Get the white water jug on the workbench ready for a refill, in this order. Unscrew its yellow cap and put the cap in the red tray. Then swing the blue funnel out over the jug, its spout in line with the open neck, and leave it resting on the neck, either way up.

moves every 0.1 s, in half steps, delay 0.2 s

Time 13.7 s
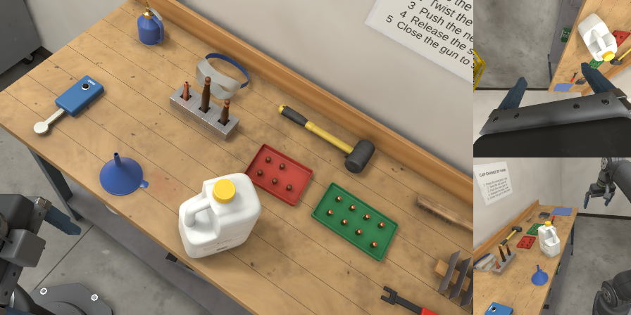C560 R459646284540592493514501599110

hold
R506502506502506500500
R518508516508512500493
R537516531516526500500
R555522547524540503488
R569530562528550505500
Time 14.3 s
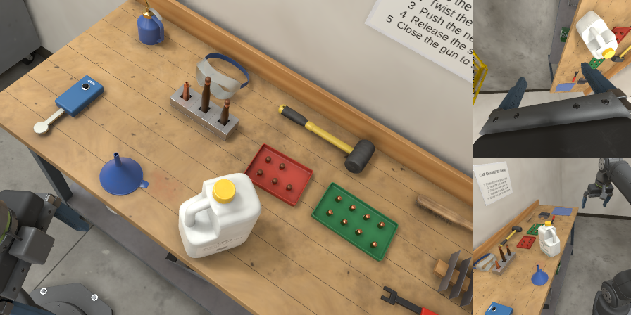C560 R463647288539592495525495597103

R574534568530556505494
R574534568528558507500
R574538568528558509495
R576540570526560511500
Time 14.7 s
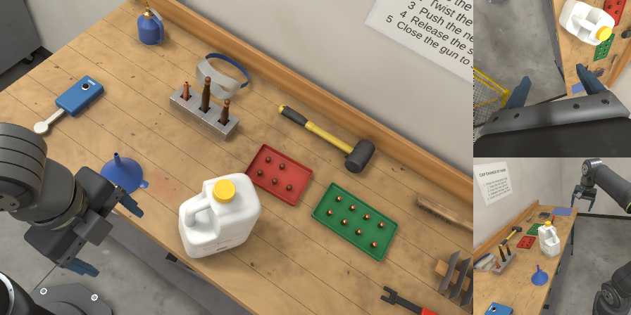C560 R479654302533594499562479576092

R572538566522560513495
R572542566520558516500
R572544566518560516494
R571544564514560516500
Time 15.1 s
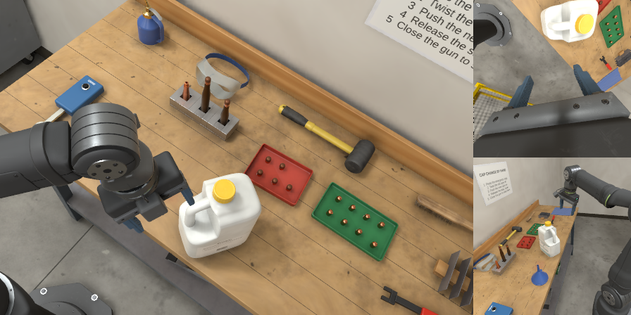C560 R496663317523597502591477535082

R571548564510560520496
R567548560506558520500
R561544555504554520500
R547536545502542516500
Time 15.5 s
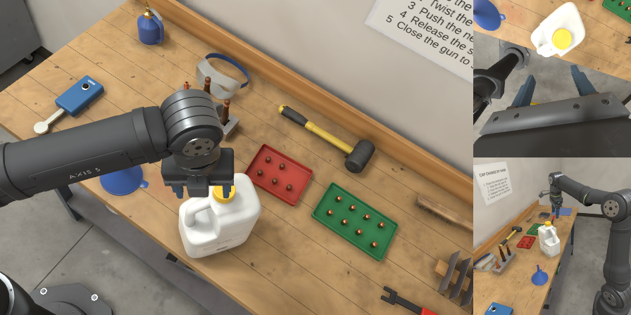C560 R511673331509600501599491490072

R533526531500528512500
R516512516500516506500
R508506506500506502497
R500500500500500500497
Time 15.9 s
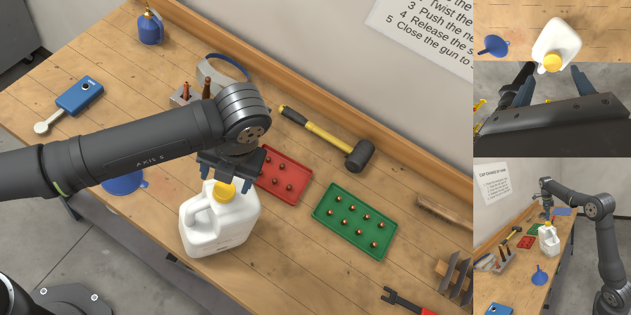C560 R519679338500600500594500466072

R500500498500500500497
hold
R500500500
hold
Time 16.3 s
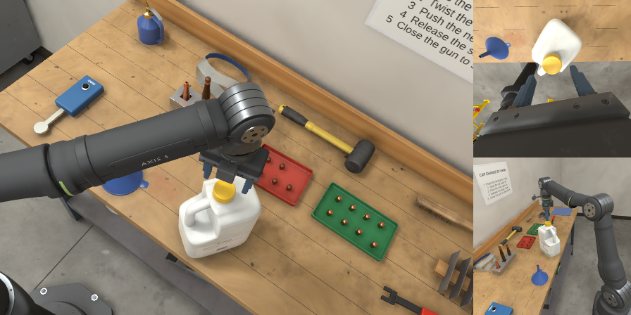C560 R519679338500600500594500466069

hold
R500512500
R500528500500500500497
R500540502
R500546502
R500542500
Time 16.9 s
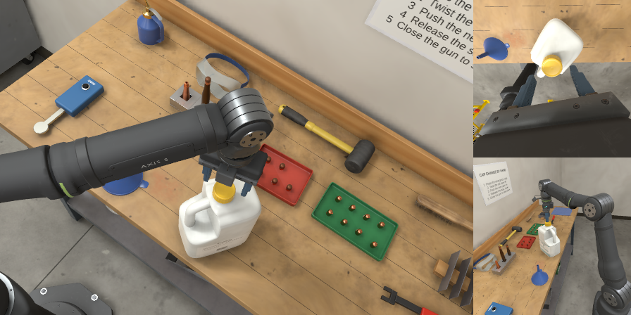C560 R519685339500600500594500466066

R500530500
R500516500
R500506500
R500500500500500500497
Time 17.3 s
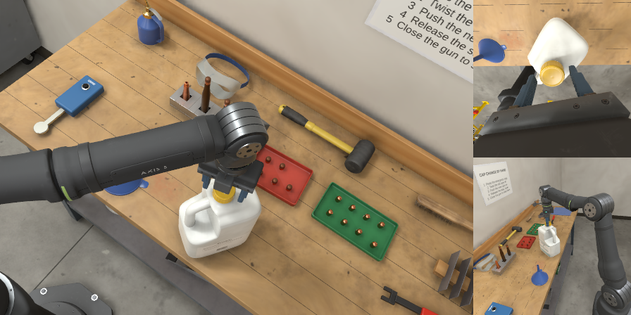C560 R519692339500600500594500466066

R500500500500500500460
R500500500500500500460
R500500500500500500460
R500500500500500500460
R500500500500500500460
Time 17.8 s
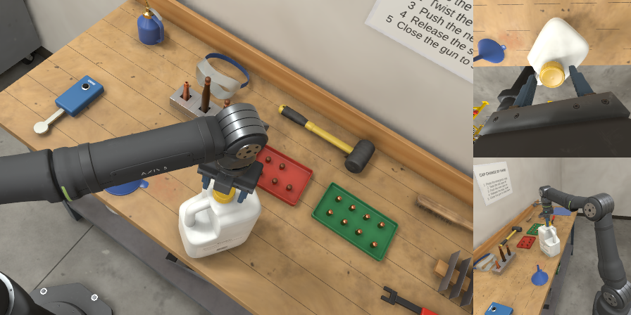C560 R519692339500600500594500466053

R500500500500500500490
R500500500500500500490
R500500500500500500490
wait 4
R500500500500484500500
R500500500500466500500
R498500500500444500500
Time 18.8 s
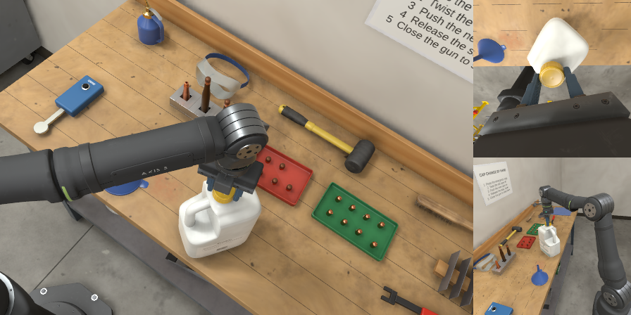C560 R519692339500600500594500467046

R498500500500426500500
R498500500500408500500
R498500500500394500500
R498500500500392500500
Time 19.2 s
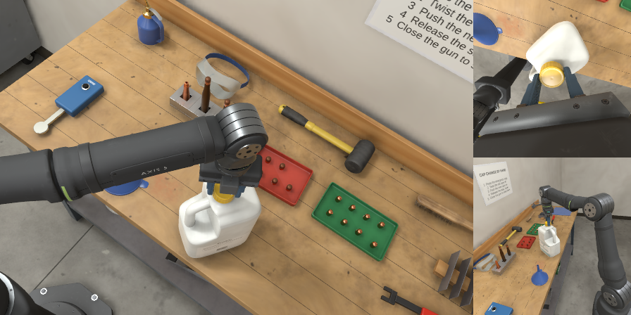C560 R519692339500600500599500512046

R498500500500388500500
R498498500500392500500
R498498500500388500500
R496498500500390500500
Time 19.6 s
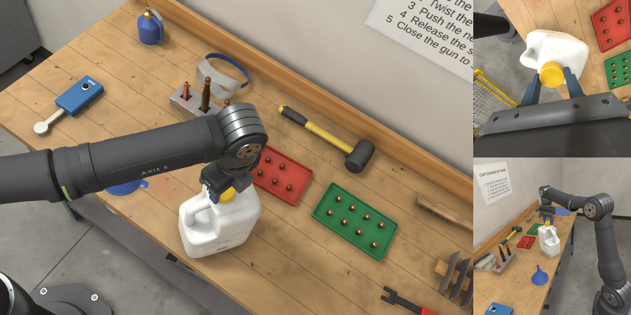C560 R519692339500600500549500587046

R496498498500390500500
R496498498500392500500
R496498498500390500500
R496498498500392502500
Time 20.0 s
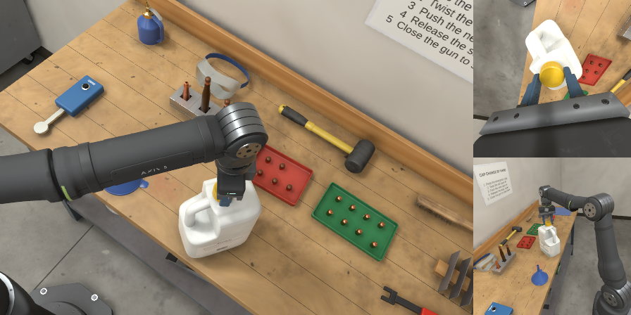C560 R519691339500600500478500597046

R496498498500390502500
R498498498500390500500
R498498496500390500500
R498498496500392500500
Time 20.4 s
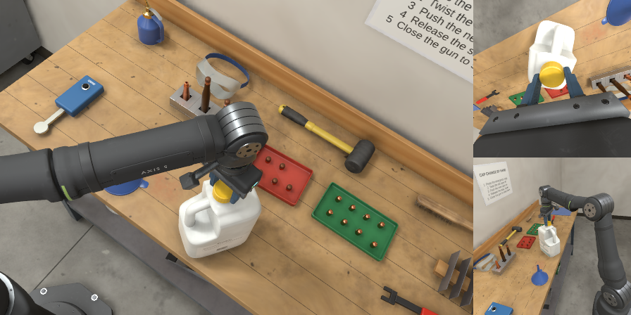C560 R519691339500600500413500548046

R498498496500390500500
R498498496498392500500
R498498496498388500500
R500498496500392500500
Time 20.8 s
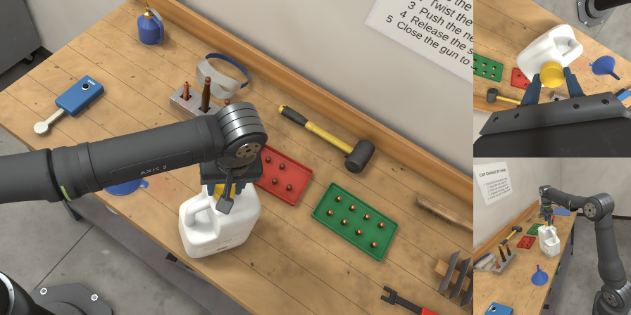C560 R519691339500600500405500468046

R500498496500394500500
R500498498498406500500
R500498498498424500500
R500498498500428500500
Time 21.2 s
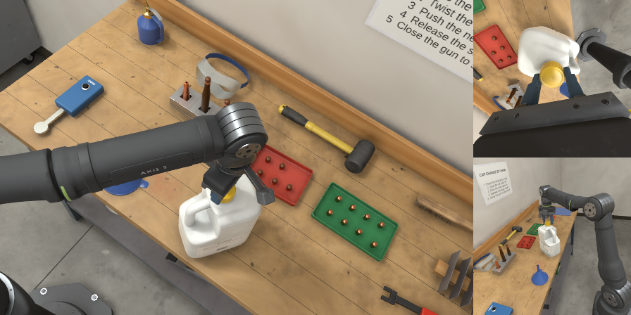C560 R519691339500600500464500407046

R500498498500436500500
R500494498500462500500
R500488500500486500500
R500478500
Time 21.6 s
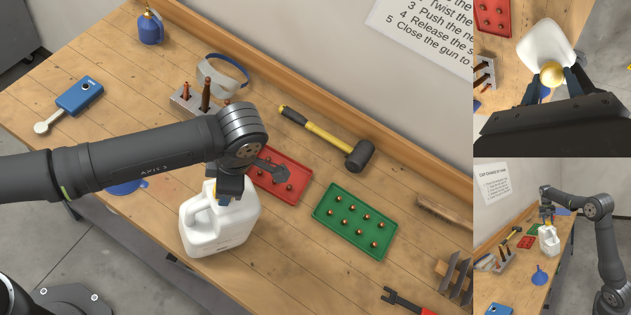C560 R519691339500600500506500400046

R500468500
R500462500
R500462500
R500472500
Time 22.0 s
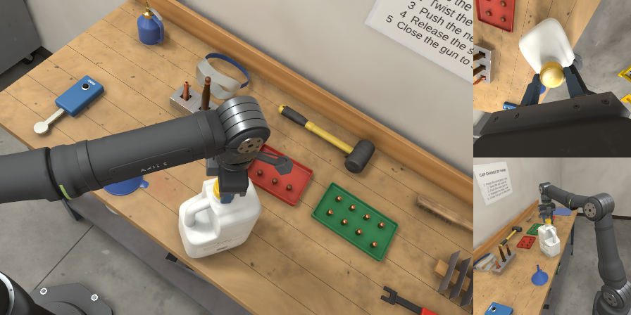C560 R519685339500600500509500400046

R500482500
hold
R500498500
hold
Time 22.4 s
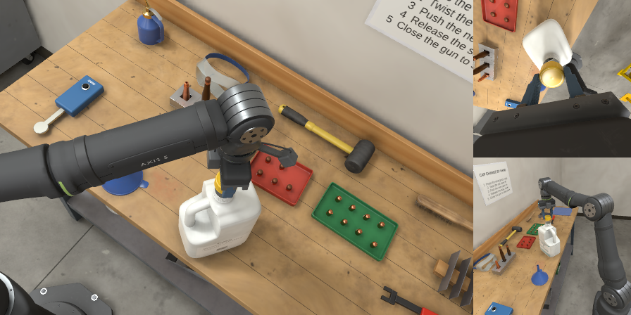C560 R519679339500600500509500400046

hold
R516500512498500494500
R533500529496500488500
R555500547492500484500
R573500560491500478500
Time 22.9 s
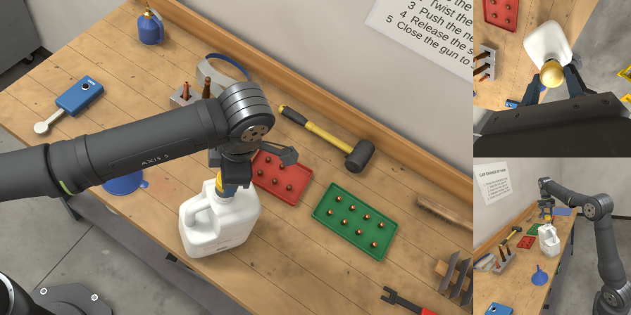C560 R521679341503600499509499400046

R582504568491500474500
R584504570491500470500
R588514572491500470500
R586524570491500470500
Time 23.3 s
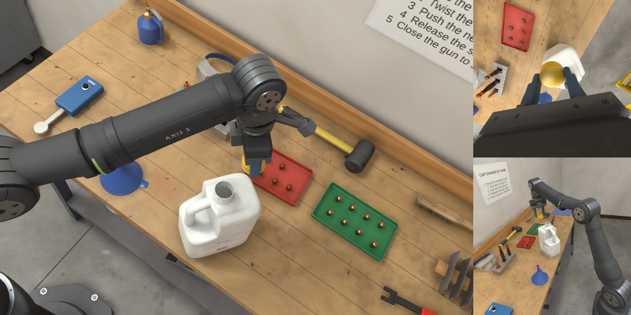C560 R537679354519598492508491401046

R583538564491500472500
R579550562491500472500
R571566552491500474500
R561578545493500476500
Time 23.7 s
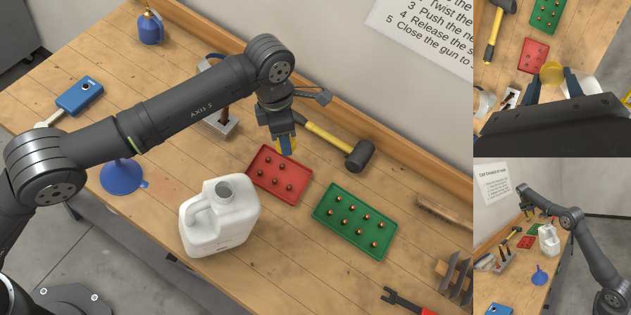C560 R556686369539591485505482402046

R551590535492498480500
R541598527494498482500
R532600519496500486500
R524604513496500488500
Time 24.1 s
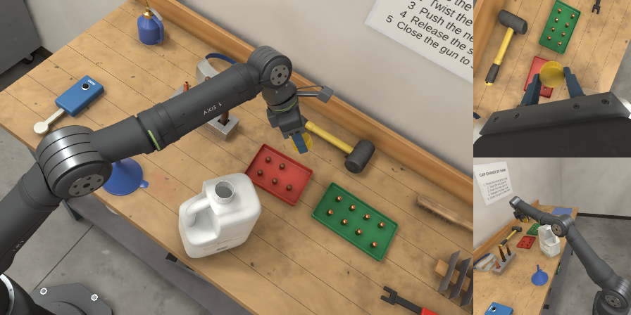C560 R568704378554582480501475403046

R520602508496500490500
R516594506496500492500
R512576504498500494500
R508552504498498494500
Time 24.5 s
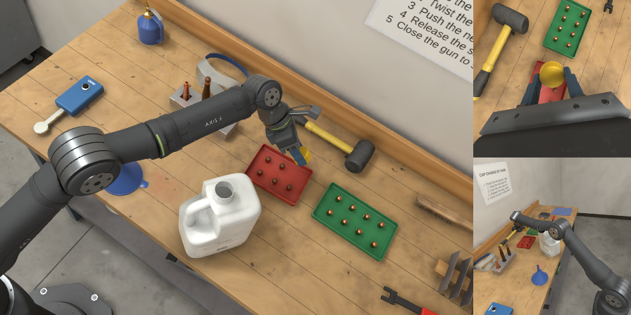C560 R573726381560577478499473404046

R504524502
R502508500500500500500
hold
hold
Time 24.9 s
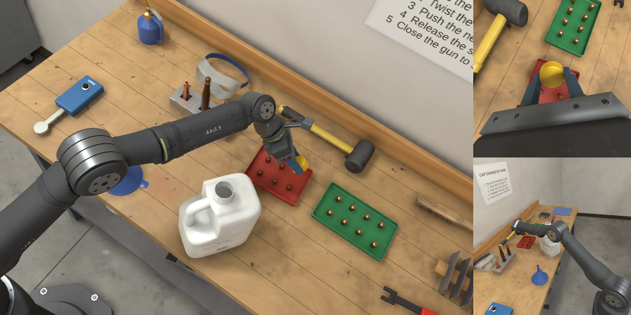C560 R575736381563574477499472404046

R498516500
R500532500
R500548500
R500554500
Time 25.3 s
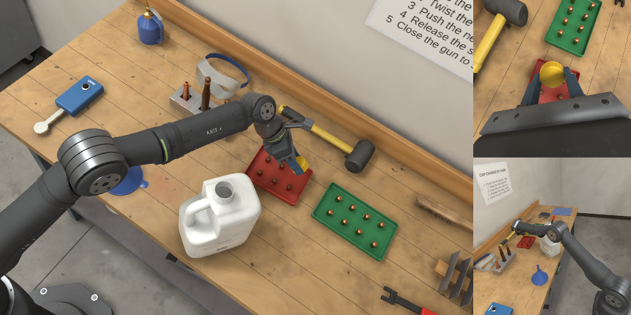C560 R575738381563574477499472404046

R500548500
R500532500500500500510
R500514500
R500504500
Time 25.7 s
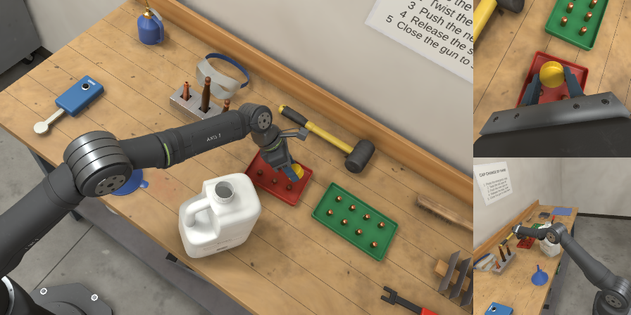C560 R575748381563574477499472404046

hold
hold
hold
R500484500
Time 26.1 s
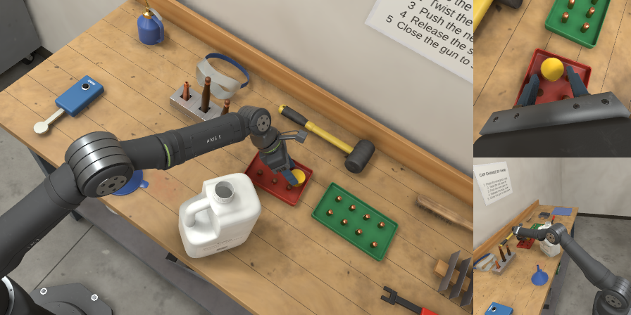C560 R575750381563574477499472404056

R500466500
R496446502
R488430506502498502500
R466426515502496504500
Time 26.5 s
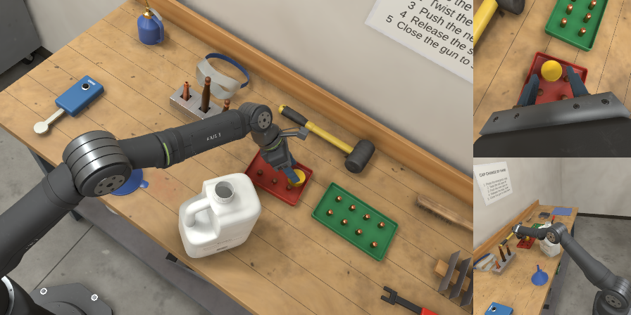C560 R575743381563574477499472404056

R441428523502494506500
R425432528504490508500
R419438524504490510500
R413444522504488510500
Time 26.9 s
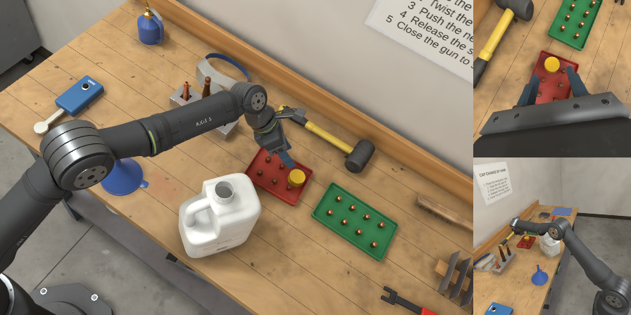C560 R563727386561577482505474404056

R410450520504488510497
R406456514506488510500
R402462512506488510500
R398468508506488510500
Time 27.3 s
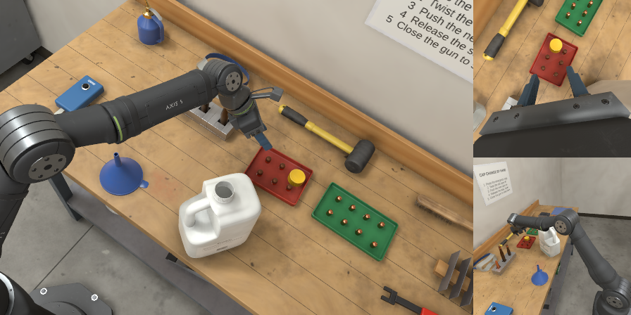C560 R540714390556582491517479404056

R396476506506488510500
R394480499506488510500
R394486497504488510500
R392490493506486508500
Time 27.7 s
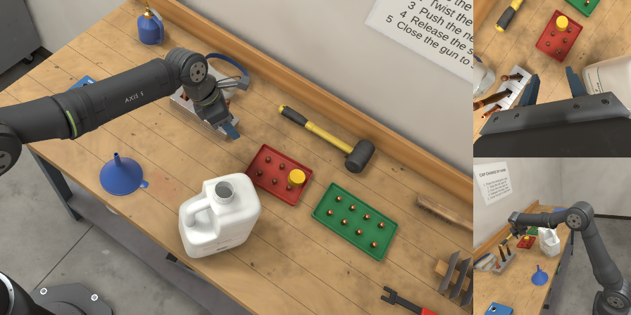C560 R520709391552586499526483405053

R394494492506486508500
R394498488506488508500
R394504486506488508497
R396508480506488508500
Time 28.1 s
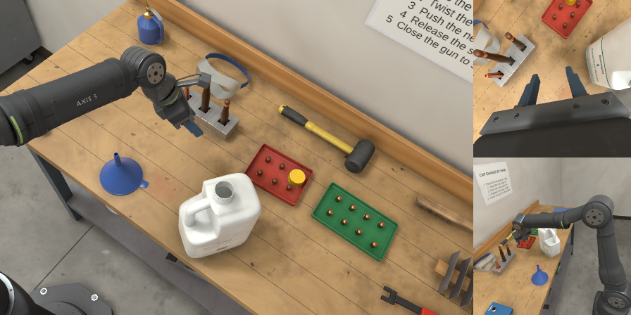C560 R497708389547588508536489407053

R399514478506488508500
R399518472506488506500
R403524466506490506500
R413530464506490506500
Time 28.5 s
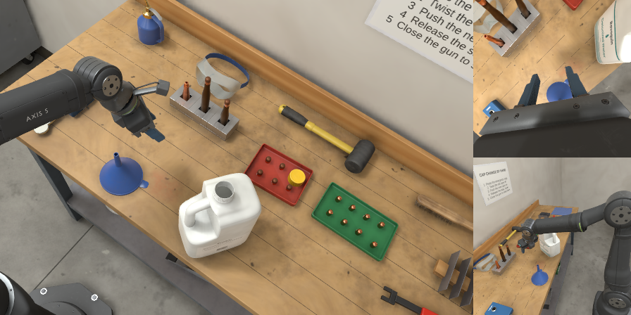C560 R474711384542590516545495411050

R423532464504492504500
R445526473502494502500
R464518481502496502500
R484510492
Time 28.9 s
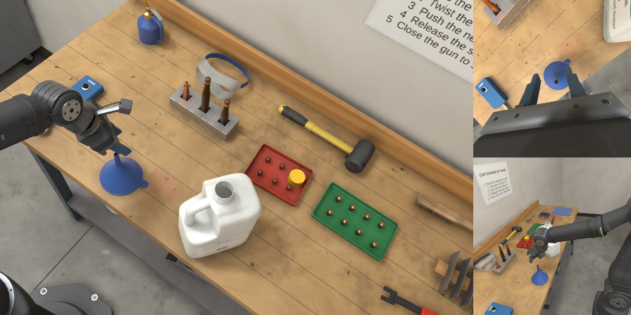C560 R457717377538590522550499414050

hold
R500500500
hold
hold
R502510500
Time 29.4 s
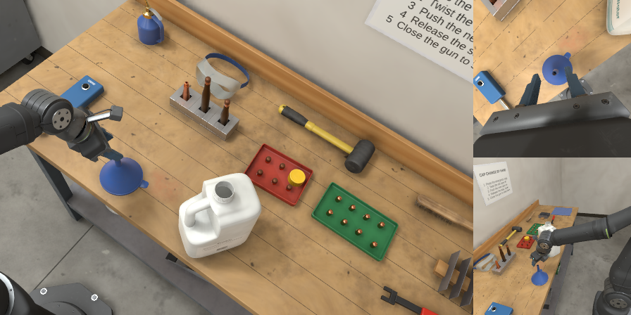C560 R455718375537590522551500414050

R504522498500500500497
R506536500
R508546502
R508552502
R506548502500500500493
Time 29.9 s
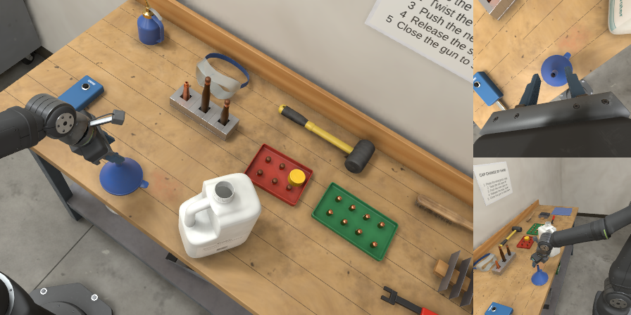C560 R456724376537590522551500414050

R506538502
R504528502
R502514502
hold
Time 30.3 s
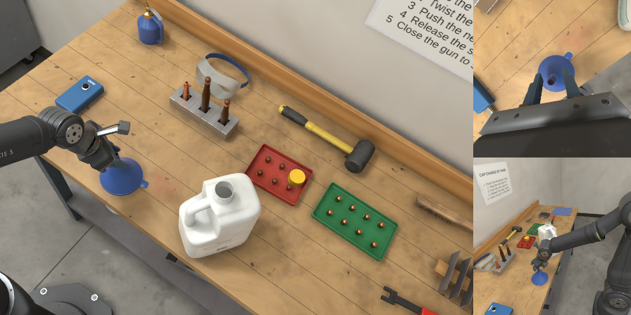C560 R458734376537590522551500414040

R500500500
R500500500500500500460
hold
hold
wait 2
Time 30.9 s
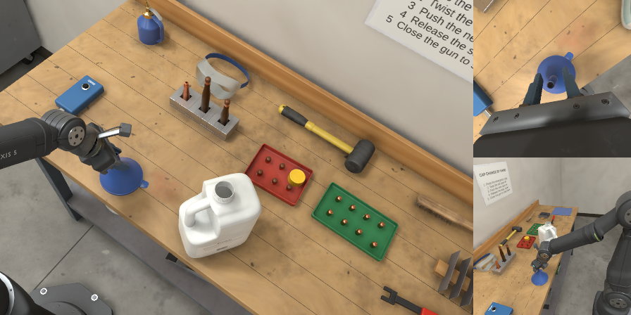C560 R458735376537590522551500414040

hold
hold
hold
R500486500
R500468500
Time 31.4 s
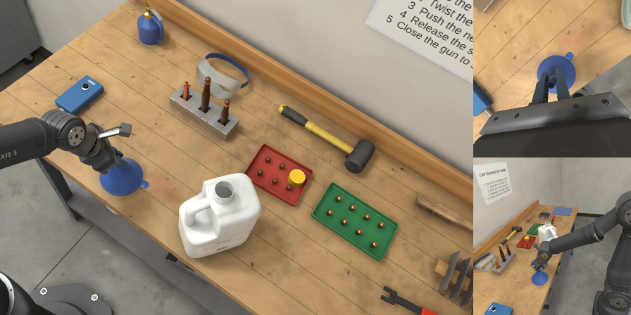C560 R458735376537590522551500414016

R500446500
R500430500500502500500
R500416500500506500500
R500406498500508502500
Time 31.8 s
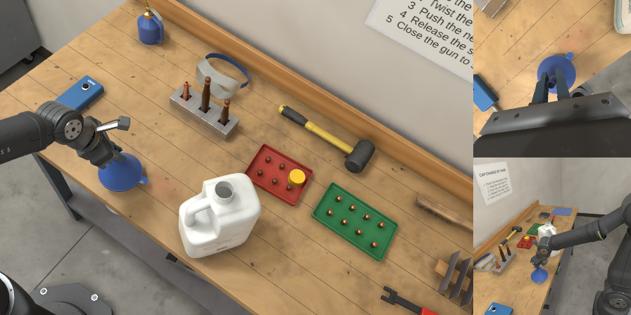C560 R458723376538590522550500414016

R500398498500508502500
R502396498498510500500
R506394496498512500500
R512394494500512502500
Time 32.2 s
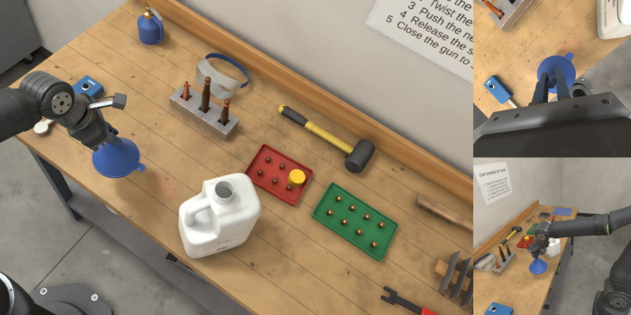C560 R458702376538590519545500410016

R522400489500512502500
R530402483500512500500
R543408475500514500500
R555416469498516500500
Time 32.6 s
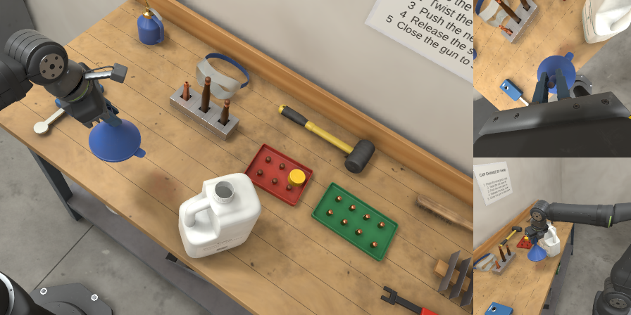C560 R462679373539591516536501407016

R567428462498516500500
R577442456500516498500
R585456450500516498500
R587472450498514498500
